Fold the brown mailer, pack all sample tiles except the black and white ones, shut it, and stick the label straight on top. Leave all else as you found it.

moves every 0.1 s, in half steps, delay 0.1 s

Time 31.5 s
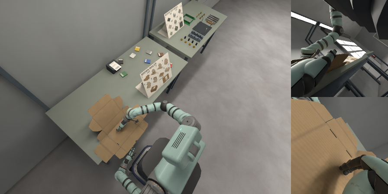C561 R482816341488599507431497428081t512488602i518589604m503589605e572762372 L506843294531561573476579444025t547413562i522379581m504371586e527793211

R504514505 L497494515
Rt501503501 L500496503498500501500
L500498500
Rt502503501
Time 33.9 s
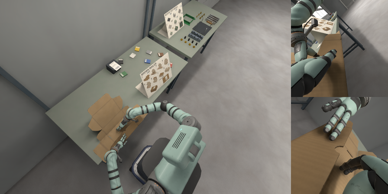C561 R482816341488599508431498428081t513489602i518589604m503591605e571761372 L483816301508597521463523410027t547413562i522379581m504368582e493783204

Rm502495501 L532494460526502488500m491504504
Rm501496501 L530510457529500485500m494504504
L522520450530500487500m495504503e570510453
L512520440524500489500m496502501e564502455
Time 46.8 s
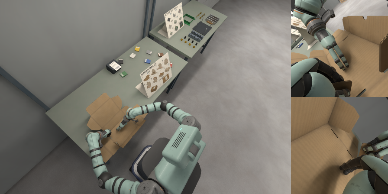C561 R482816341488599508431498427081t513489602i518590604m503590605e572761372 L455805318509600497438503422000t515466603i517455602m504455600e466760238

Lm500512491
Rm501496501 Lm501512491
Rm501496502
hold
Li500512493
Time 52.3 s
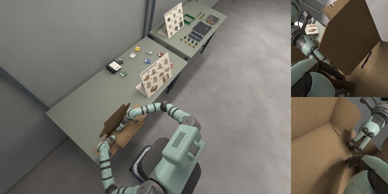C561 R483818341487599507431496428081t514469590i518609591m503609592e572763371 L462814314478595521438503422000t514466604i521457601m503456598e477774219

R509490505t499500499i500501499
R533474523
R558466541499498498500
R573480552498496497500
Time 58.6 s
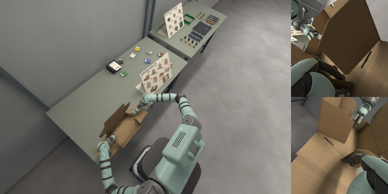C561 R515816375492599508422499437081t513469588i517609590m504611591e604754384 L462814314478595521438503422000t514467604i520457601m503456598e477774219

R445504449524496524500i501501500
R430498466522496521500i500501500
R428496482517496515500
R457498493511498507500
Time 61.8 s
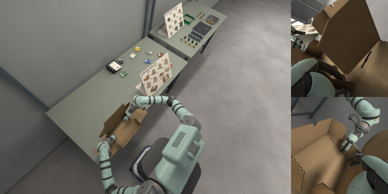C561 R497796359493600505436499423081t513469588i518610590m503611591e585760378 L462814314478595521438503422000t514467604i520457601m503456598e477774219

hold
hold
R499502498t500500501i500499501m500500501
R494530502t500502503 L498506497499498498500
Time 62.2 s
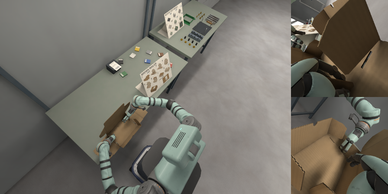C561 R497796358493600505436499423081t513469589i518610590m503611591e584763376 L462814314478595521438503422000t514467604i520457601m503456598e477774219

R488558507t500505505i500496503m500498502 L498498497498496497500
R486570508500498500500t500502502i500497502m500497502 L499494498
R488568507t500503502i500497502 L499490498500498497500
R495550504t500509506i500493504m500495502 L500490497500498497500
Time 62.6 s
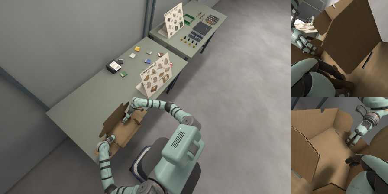C561 R494811360493600504437499422081t513472592i518607592m503608593e582768371 L461813314480596519439503421000t514467604i521457601m503456598e477773219

R500532500t500500501i500500501m500499500
R502524499t500503502i500497502m500497501
R502522499t500504502i500496502m500497502 L502498499500500500500
R502518499t500497498i500501499m500501501
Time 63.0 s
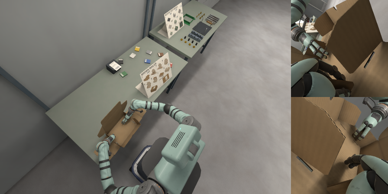C561 R494818361493600505437499422081t513476595i518602595m503605594e581770368 L461813313480596519440503420000t515467604i521457601m503457598e476773219

R502514499t500496497m500502500
R504514499t500496497i500504497
Rt501497498i500503498m500501500
R503510500
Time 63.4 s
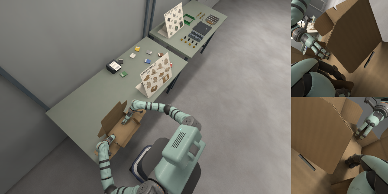C561 R494818360492600505437499423081t512472592i518606592m503607593e581770368 L461813313480596519440503420000t515467604i521457601m503457598e476773220

Rt501500500i500502499m501501500
Rt501504503i500498501m501499501 Lt503480491i497508496m501508495
Rt501508505i500496503m501497502 Lt501493498i499503499m500503499
Rt501510506i500494504 Lt500501500i500499500m500499500
Lt500501500
Lt500501500i501498500m500498500
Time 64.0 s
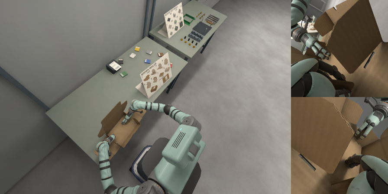C561 R494819360492600505437499423081t512473592i518606593m503608593e581771368 L461813313480596519440503420001t514469604i521455601m503455599e476773219

Rt501507505i500496502 L501498502t500502499i501498500m500498500
Lt500508500i501492502m499491503
Lt499516500i500484503m500484505
Rt501506504i500497501 Lt499519500i498478503m500480505
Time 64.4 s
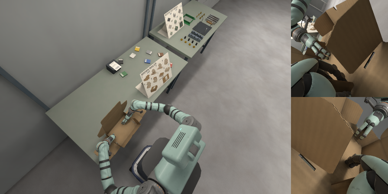C561 R494818360492600505437499423081t512472592i518605593m503608593e581770368 L461813313480596519440503420016t514476604i522447603m503447601e476773220

Lt499519500i499477502m501479504
Lt499519500i498481501m500479502
Lt500518500i497483500m500478500
Lt500511500m500485500
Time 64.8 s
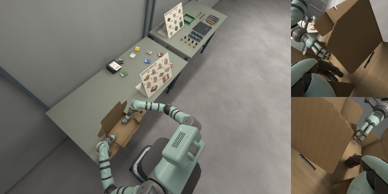C561 R494818361492600505437499423081t512472592i518605593m503608593e581770368 L461813314480596519440503420066t513499605i520421606m503420606e476773220

Rt501507505i500497502 Lt500508500i498494500m500494500
hold
hold
hold
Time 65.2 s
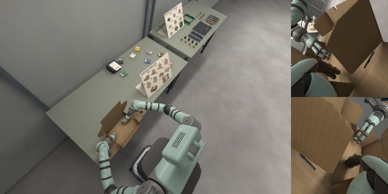C561 R494818360492600505437499423081t512472593i518605593m503608593e581770368 L461813313480596519440503420080t513507604i518414605m503414606e476773220

hold
L502492499
Rt501507504i500498502 L507462492500496500500
L513432485499494498500
Rt501506504 L514422479497492492500
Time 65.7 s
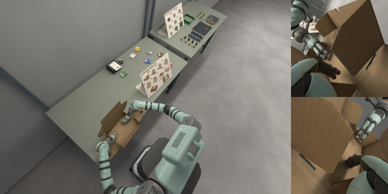C561 R494818361492600505437499423081t512472593i518605593m503608593e581770368 L462807312480596519441503419080t513507604i518415606m503414606e474771217

L510426474495490484500e475472481
L502444470493490475500
Rt501505503i500498501 L494462466494488469500
Rm500497501 L492480451501484469500
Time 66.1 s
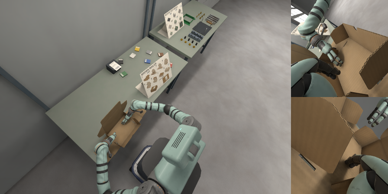C561 R494818361492600505437499423081t512472592i517605594m503608593e581771368 L464793306492599514448508415080t513507604i518415606m503414606e469765212

Rt501504503 L493496432509480473500
L493508419515478481500
Rt500506504 L492516412520476487500e571524402
Rm501497502 L495522412525474490500
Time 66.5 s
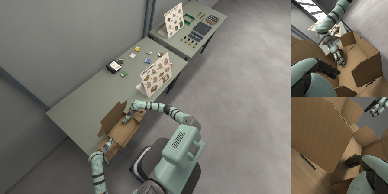C561 R494818360492600505437499422081t512472592i517605593m503608593e581771368 L463793291507597522465523409080t513507604i518415606m503414606e479767192

L500526419527474492500
Rt501506504 L507532431526476495500
L511538443526476498500
L515542451526474500500
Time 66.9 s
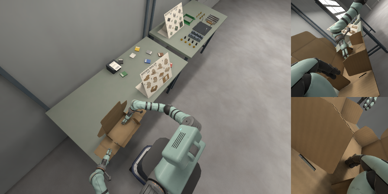C561 R494818360492600505437499423081t512472592i517605593m503608593e581770368 L463799274506590543484544411080t513507604i518415606m503414606e502774178

L518544455526474500500
L521544458526474500500
L521544458526474500500
L519544460526476500500
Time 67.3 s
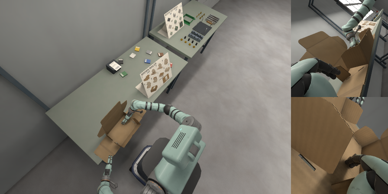C561 R494818360492600505437499423081t512472592i517605593m503608593e581770368 L467809265495579561501561421080t513507604i518415606m503414606e527781178

L519546462526476500500
L517560469523480500500
L510574477518484501500
L497584492511490501500
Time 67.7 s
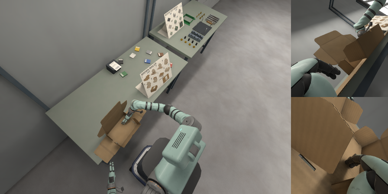C561 R494818360492600505437499423081t512472592i517605593m503608593e581770368 L470821257484566573513575435080t513507604i518415606m503414606e541786188

L483582511
L461548528
L447510536
L464496523
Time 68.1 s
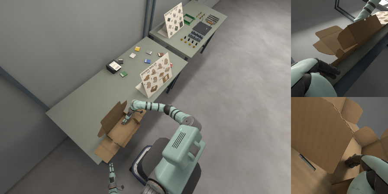C561 R494818360492600505437499423081t512472592i517605593m503608593e581770368 L464835261482563576515578439080t513507604i518415606m503414606e531790197

hold
hold
L501496502
L500492500497500500500
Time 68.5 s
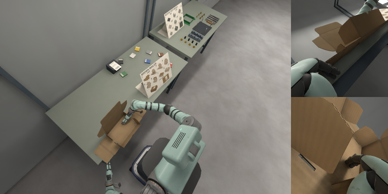C561 R494818360492600505437499423081t512472592i517605593m503608593e581770368 L461835262482564575515577438080t513507604i518415606m503414606e530791197

R503510500503500500500 L497464500493500498500
R503510500504500502500 L496436498490500497500
R503510500502500503500 L497424502488500497500
R503510500502500503500 L501422507485500497500m501500499
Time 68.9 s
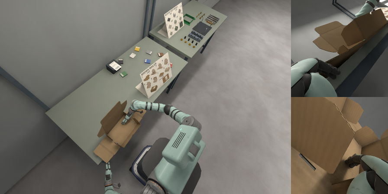C561 R494819361491599506437499423081t512472592i517605593m503608593e582771368 L460825262483569571516573433080t513507604i518415606m503414606e532788190

R503510500504500502500 L506420511484502492500
R503510500502500503500 L511422517483502488500
R503510500502500503500 L516426523483502488500
R501510502504500502500 L520432525486502488500
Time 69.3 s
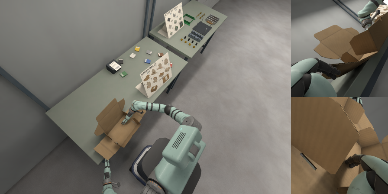C561 R494819360488599508437498423081t512472592i517605593m503607593e583772368 L462809265488579560520561424079t513507604i518415606m504416605e526780176

L514458517491502492500m500498500
R501510502501500502500
hold
hold
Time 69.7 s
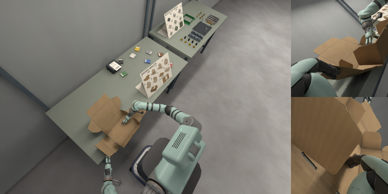C561 R494819360486599509437498422081t512472592i517605593m503607593e584772367 L464802267493583556522556420080t513507604i518415606m504415605e522777173

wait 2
L500498503
Lm499498500
L500498503
hold
Lm500499500
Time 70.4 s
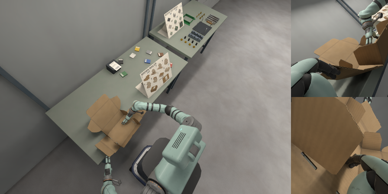C561 R494819361486599510437499422081t512472592i517606593m503607593e584772367 L464802268493582556522556420080t513507604i518415606m503414605e521777173

hold
L496514495504500502500
L490544480512498509500m501500500
L485566474517498512500
L484572479518496514500
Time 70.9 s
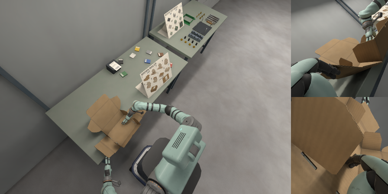C561 R494819361486599510437499422081t512472592i517606593m503607593e584772367 L462809265489578561520562424080t513507604i518415606m503413605e528781178

L490576487517496512500
L498578491516498508500m500501500
L502570496514500505500
L504562499511500504500
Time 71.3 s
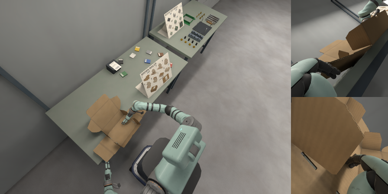C561 R494819361486599510437499422081t512472592i517606593m503607593e584772367 L461826262482568572516574434080t513507604i518415606m504414605e532788192

R503498500e499504496 L504544502507500502500
R504476499e502498503
R502452499t501504503 L501500502
R500436500t500497498i500502499m500502500
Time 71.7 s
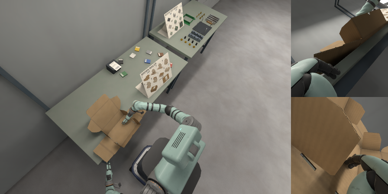C561 R494815361487599510437499422081t513477595i517604594m504605595e584771369 L461833263482564575515577438080t513507604i518415606m504414605e531790196

R502448499
R502476499t500496497
L502498499
hold
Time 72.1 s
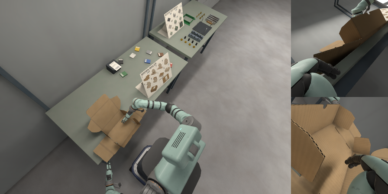C561 R494807361486599510437499422081t513473593i517606593m504607595e584769371 L461833263482564575515577438080t513507604i518415606m504414605e531790195

hold
L503496500
R504498499
hold
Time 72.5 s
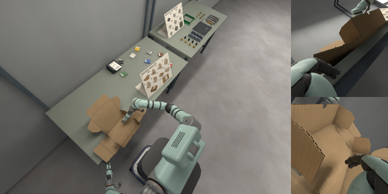C561 R494807361486599510437499422081t513473592i517606593m504607595e584769371 L461833263482564574515577438080t513507604i518415606m504414605e531790195

hold
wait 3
L503496498
R504496499
L503498498
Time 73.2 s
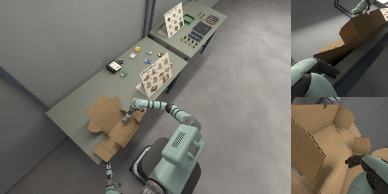C561 R494807361486599510437499422081t513473592i517606593m504607595e585769371 L461833262482564574515577438080t513507604i518415606m504414605e531790195

R502498499
hold
R497498502498500497500t500502502i500498502m500497502
R484498515491496485500m500497501
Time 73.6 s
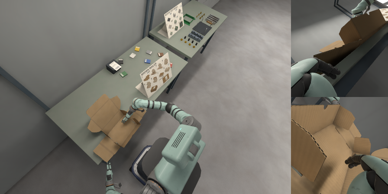C561 R494807361487599509437499422081t513473593i517606593m504607595e584768371 L462833262482564574515577438080t513507604i518415606m504414605e532790195

R471500525483494475500t500499500i500499501m500498501
R465498527482494474500t500501500i500498501m500499500
R465500527484496477500t500506503i500494503m500497501
R467508526489498483500t500501501i501500500m500500501
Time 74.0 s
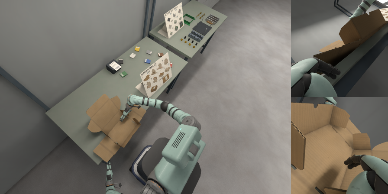C561 R488808366504600497440500420081t513474594i517603595m504604596e566759370 L462833262482564574515577438080t513507604i518415606m504414605e531790195

R476514518495498491500t500501501i500498501m500500501
R496518501t500496498i500503499m500501500 L502496499
R513518490504500505500t500499499i500502499
R522514486507500509500
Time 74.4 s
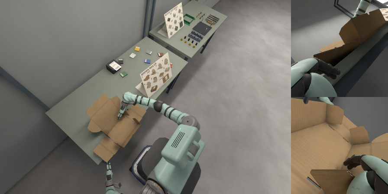C561 R484812368510599493441500419081t513475595i518603596m504604597e560757367 L461833262482564574515577438080t513507604i518415606m504414605e532790195

R526510482510500513500
R525510480509500515500
R522514480509500515500
R521516481509500515500
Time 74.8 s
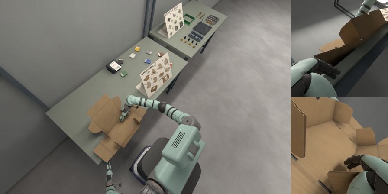C561 R489815364500600500441500419081t513475594i518604595m504604596e572765369 L462833262482564574515577438080t513507604i518415606m504414605e531790195

R516518485507500512500
R509518493503500508500
R504518499
hold
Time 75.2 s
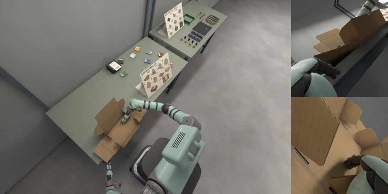C561 R491818362491599505441499419081t512475594i518604595m503604596e577769368 L462833262482564575515577438080t513507604i518415606m504414605e531790195

R501514502
Rt501500500
hold
L498486501497500500500
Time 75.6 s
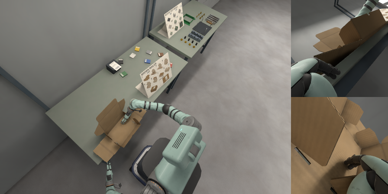C561 R491818362490599505441499419081t512474594i518604595m503604596e578769368 L462833262482564575515577438080t513507604i518415606m504414605e531790195

Rt501499500 L494450502490500497500
Rt501501501i500497502 L492418503484502495500
Rt501505503i500494503m500498501 L497408510481502492500
L506406518479502489500
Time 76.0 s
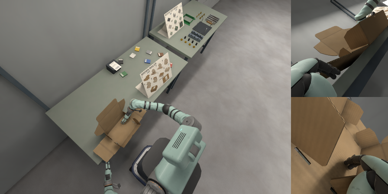C561 R491818362490599505441499419081t512475594i518603596m503604596e578769368 L461818263485573567518568429080t513507604i518415606m503415605e531785184

Rt501504502i500496502 L514408525479502486500
Rt501502501 L522414531482504484500
Ri500498501 L528420542486504485500
Ri500497502 L534428550489504486500e443476489
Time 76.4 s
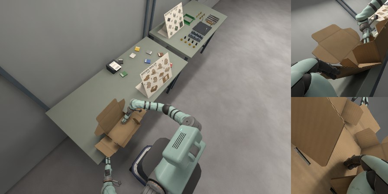C561 R491818361491599505441499419081t512475594i517602596m503603596e578769368 L466800269495583555523555419079t513507604i517415606m503415605e518774171

Rt500504502 L538436559491506482500e450496514
Ri500496502 L542444564491506482500i501498499e451510531
L546456568491504482500e454522546
L542468564492504483500e461524551
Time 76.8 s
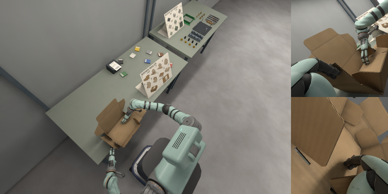C561 R491818361491599505441499419081t512476594i517602596m503603596e578769368 L476788282508587548526545415079t513507604i517417606m503415605e507776177

Rt501504503m501498501 L523482536496502488500
Rt501505504i500495503m501497502 L506494511i501495498
Li501494497
Rt500505502i500496502m500498501 Li501494497
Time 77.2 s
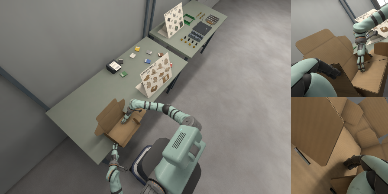C561 R491818361491599505441499419081t512475595i517602597m503603596e578769368 L479786286512588547528542414078t513507604i518417606m503415605e504777181

Rt501504502m501498502 L500498503i501494497
Li501494497
Rt500501501 L499498506i501493496
Ri500497502 L499498506i500493496
Rt500501500 Li500494496
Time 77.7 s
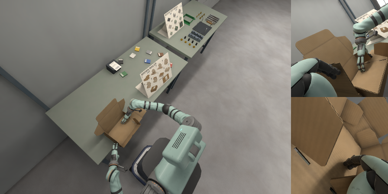C561 R491818362491599505441499419081t512476596i517601597m503604597e577769368 L479786287512587547528542414080t513507604i518413605m503415605e504778182

Ri500498501
Li500499500
R501498502500500500500t501500500 Li500502501
Rt501500500 Li500503502
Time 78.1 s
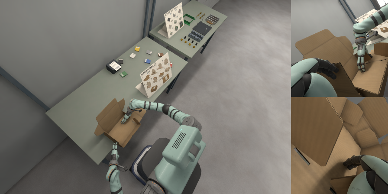C561 R491817362491599505441499419081t512477595i517601597m503603597e578769368 L479786287512587547528542414080t513507604i518409602m503415605e504778182

R498502501
Li500502502
hold
R502498499500500500500 Li501502501
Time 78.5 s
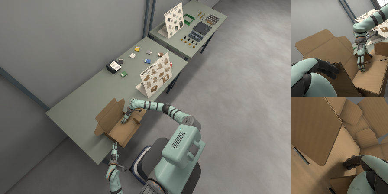C561 R491817362490599505441498419081t513477595i518600597m504602598e578769368 L478786287512587547528542414080t513507604i517412604m503415605e504778181

L501498502i501502501
Li501502501
R503498500
R502496499
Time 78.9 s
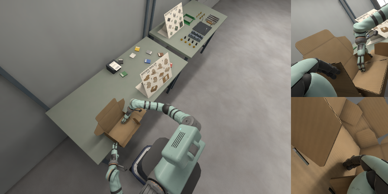C561 R491817362490599505441498419081t513477595i518599598m504601598e578769368 L478786287513587547528542414080t513507604i518414605m503415605e504778181

Li500501500
hold
R503498500
hold
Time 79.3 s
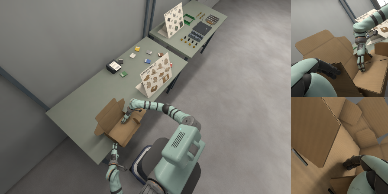C561 R491817362490599505441498419081t513477596i518599598m504601598e578769368 L478786287513587547528542414079t513507604i518416606m503415605e504778181

R503504500i500501500 L509500508
R503512500500500497500t500497499i500504498m500503498 L522500526500496500500i500499500
R506516501499500496500t500494496i500508495m500506495 L532502538500492503500
R509518498499500496500t500494495i500508494m500507495 L533506543500488503500
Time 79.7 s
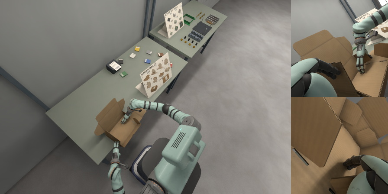C561 R491818361491599505441499419081t512474594i517603596m503604596e578769368 L482787292510588547530542415080t513507604i517415606m503415605e507782187

R509516498t501496495i501507494m500506495 L533512543504486505500
R509514498t501498497i501504496m500504497 L533520540505482509500
R509512498496500495500t501499498i501503497m500503498 L533528535506478511500i501498499
R507510499491500489500 L530534532508478514500
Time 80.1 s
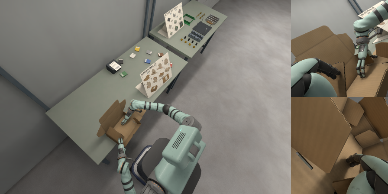C561 R493819361492600505441500419081t512469589i518610590m503611591e579769368 L489792301499586551540547421079t513507604i517415606m503415605e524790197

R506508501490500487500t501500500 L524530522508484514500
R503508500t500503503i500497502m500498501 L513516510505492509500
Rt500506505i499495503m500496502
Rt500508506i499495504 Li502500500
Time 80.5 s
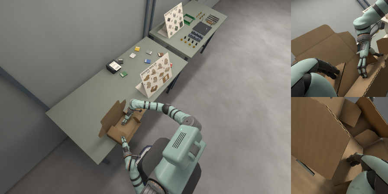C561 R494819360497600502441499419081t512469589i518609590m503611590e577768368 L492795304489583554542554427080t513507604i517413605m503415605e536791199

hold
Li502501501
L500502503i501501501
Rt500505504 L496506518495500496500
R501512502i500498501 L491512535491498495500i501502501e477512538
